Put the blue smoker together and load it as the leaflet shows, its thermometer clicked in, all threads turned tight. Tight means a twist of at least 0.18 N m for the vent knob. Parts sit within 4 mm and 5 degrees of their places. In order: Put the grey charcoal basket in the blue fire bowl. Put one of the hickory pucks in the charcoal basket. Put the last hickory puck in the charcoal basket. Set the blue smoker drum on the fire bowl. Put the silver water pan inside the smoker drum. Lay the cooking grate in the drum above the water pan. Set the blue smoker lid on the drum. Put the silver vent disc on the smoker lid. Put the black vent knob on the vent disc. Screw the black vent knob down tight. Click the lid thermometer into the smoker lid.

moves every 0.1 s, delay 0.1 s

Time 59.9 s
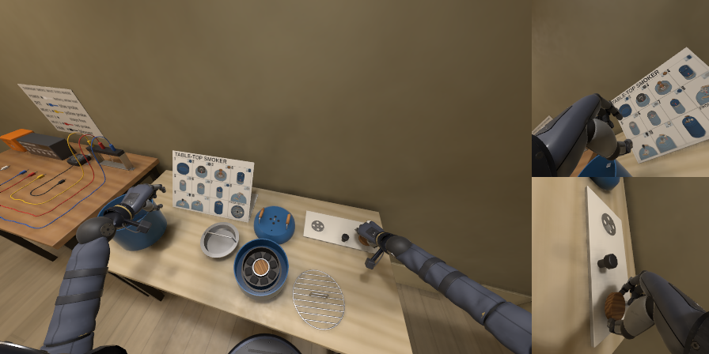C542 R609678351539589523450500587030t515515624i515577625m506544569r490540561l480539555e623599250 L403624359506582557492558419025t515481624i515426625m506457574r490460566l479461559e406626238 E506543

R500484500t501518497m500500497r500500497l500500498
hold
Rm500500497r500501498l500501498
R500500500
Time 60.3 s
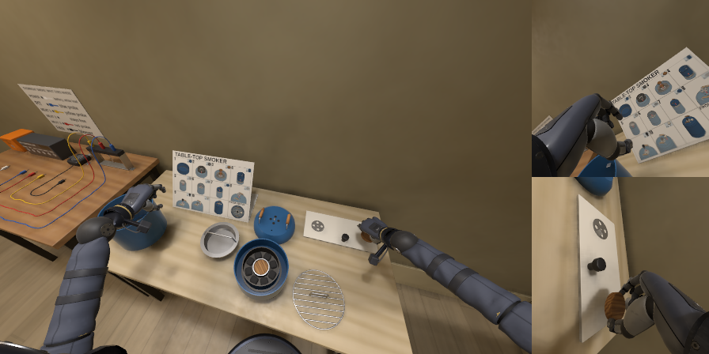C542 R609673351539589523450500587030t515515624i515577625m506544565r491540558l479540552e625597250 L403624359506582557492558419025t515481624i515426625m506457574r490460566l479461559e406626238 E506543

hold
Rm500501498r499501499l500501499
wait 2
R492491498500498500500r500502499l500501499
R481482495500495500500
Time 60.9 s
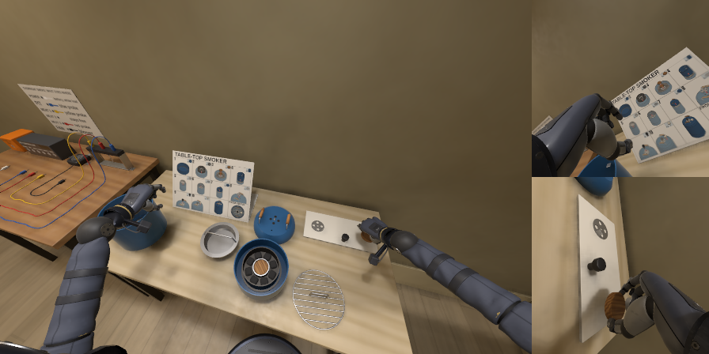C542 R607671350539589523449500586031t515515624i515577625m506545563r490541556l478541551e625596250 L403624359506582557492558419025t515481624i515426625m506457574r490460566l479461559e406626238 E506543

R465478489500492500500
R450479485500489500500
R441482482500488500500
R438485482500488500500
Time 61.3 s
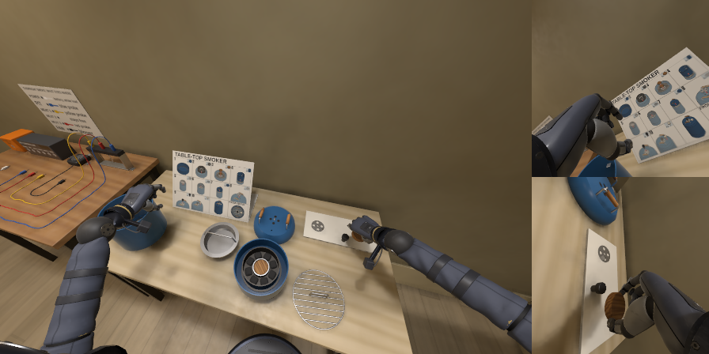C542 R588662345536589529437500578031t515515624i515577625m506545563r490543556l478542550e626595248 L403624359506582557492558419025t515481624i515426625m506457574r490460566l479461559e406626238 E506543

R437489482500488500500e494508506
R437491482500488500500e491511509
R438491482500488500500
R437493481499488501500
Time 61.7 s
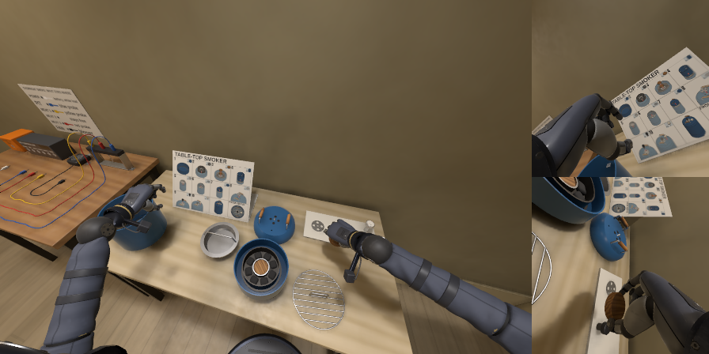C542 R561658337530589535424500565031t515515624i515577625m506545563r490543556l478542550e622600251 L403624359506582557492558419025t515481624i515426625m506457574r490460566l479461559e406626238 E506543

R437494481499488501500
R437495481500487500500
R437496482500487500500
R437497482500488501500
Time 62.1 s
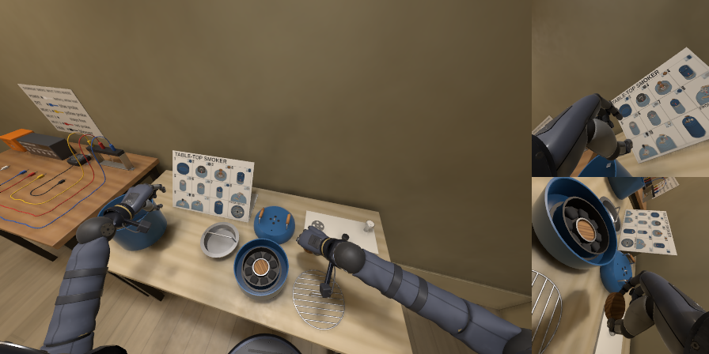C542 R534656329523589540413500550031t515515624i515577625m506545563r490543556l478542550e612610257 L403624359506582557492558419025t515481624i515426625m506457574r490460566l479461559e406626238 E506543

R436499482500488501500
R437501482500488500500
R440503483500488500500
R446506484500489500500
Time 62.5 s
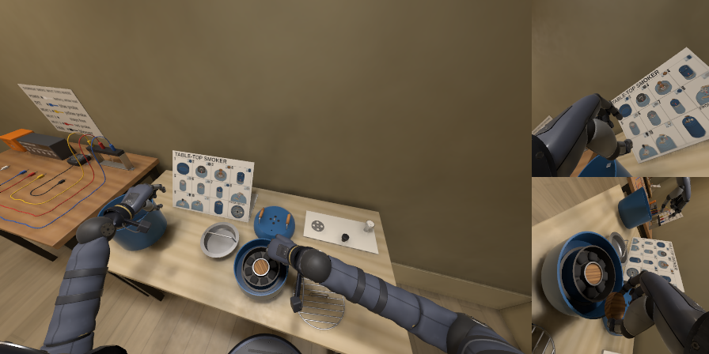C542 R507656321515589543406500534031t515515624i515577625m506545563r490543556l478542550e596619264 L403624359506582557492558419025t515481624i515426625m506457574r490460566l479461559e406626238 E506543

R461513488500492500500
R477520492500495501500
R491523496
R498521499
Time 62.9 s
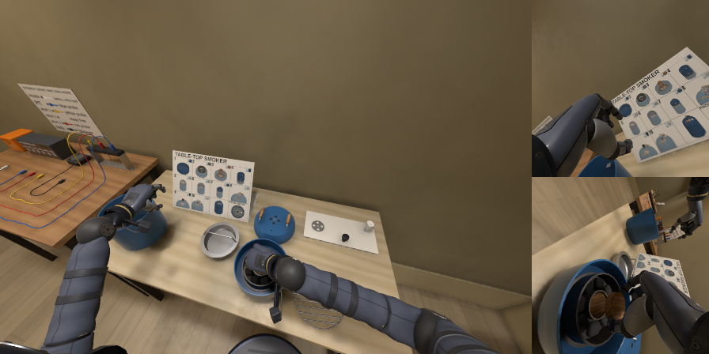C542 R495664317512589544403500526031t515515624i515577625m506545563r490543556l478542550e587623264 L403624359506582557492558419025t515481624i515426625m506457574r490460566l479461559e407626238 E506543

R501512500
R500504500
hold
hold
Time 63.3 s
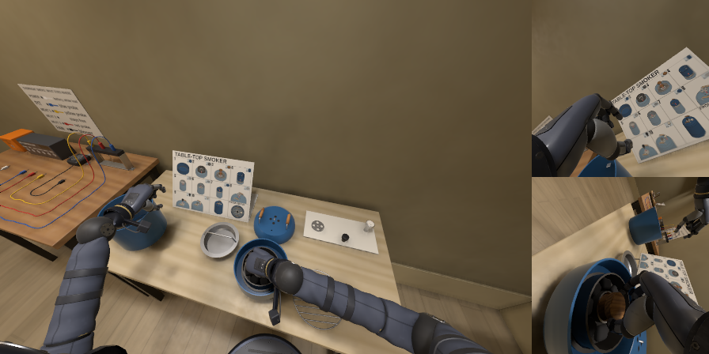C542 R494667317511589544403499526031t515515624i515577625m506545563r490543556l478542550e587624263 L403624359506582557492558419025t515481624i515426625m506457574r490460566l479461559e406626238 E506543

hold
R501504500500500499500
R501508500e501499502
R501509499
R501507500t500513498i501486498
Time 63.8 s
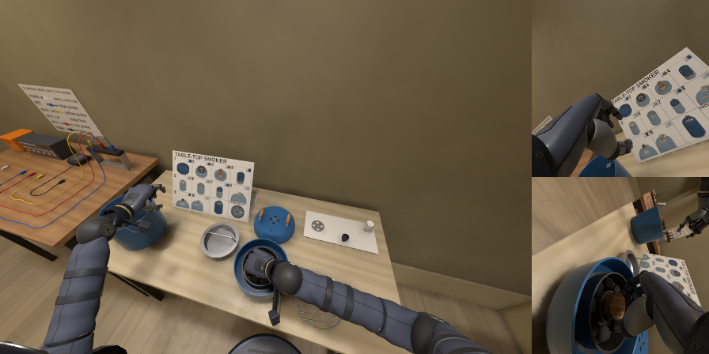C542 R495669317512589544403500526031t515515624i515577625m506545563r490543556l478542550e587623263 L403624359506582557492558419025t515481624i515426625m506457574r490460566l479461559e406626238 E506543

R500505500t500505500i500495500
Rt500499500i500501500
Rt500498500i500502500
Rt500497500i500503500
Rt500496500i500504500
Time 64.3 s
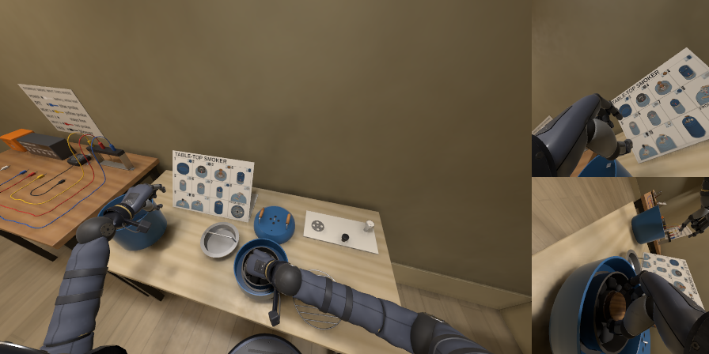C542 R495671317512589544403500526034t515513625i515579625m506545563r490543556l478542550e587624263 L403624359506582557492558419025t515481624i515426625m506457574r490460566l479461559e406626238 E506543

Rt500494500i500506500m500499505r500500503l500499503
Rt500496500m500499506r500499504
Rt500498500m500500506r500498507l501498506
Rm500500506r500499504l500499503
